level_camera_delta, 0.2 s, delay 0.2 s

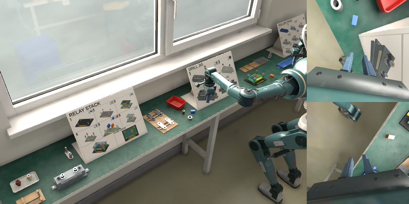R 1091 1099 1897, 0 100 1, -98 -1 18, 28. L 357 1140 1503, 1 100 0, -6 0 100, 28. Base. Camera 1229, 0 61 79, 100 0 0

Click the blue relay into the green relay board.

L430512465499499501500 B500500500
